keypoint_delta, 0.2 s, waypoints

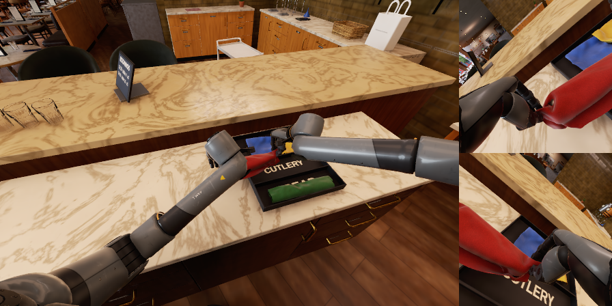R 188 529 523, 0 100 0, -29 0 96, 0, tips 15 35 123, 24 48 124, 6 47 124, -13 48 121. L -36 527 454, 0 100 0, 29 1 -96, 0, tips 16 -34 124, 24 -52 125, 6 -50 126, -13 -47 121. Base. Head 6 46. Camera 646, 0 72 70, 100 0 0

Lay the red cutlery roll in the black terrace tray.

R524500509500499501500499501t505527489i499484492m500492496r499501500 L524500509499499504502499496t505468486i498519492m500511494r500499500 B500500500
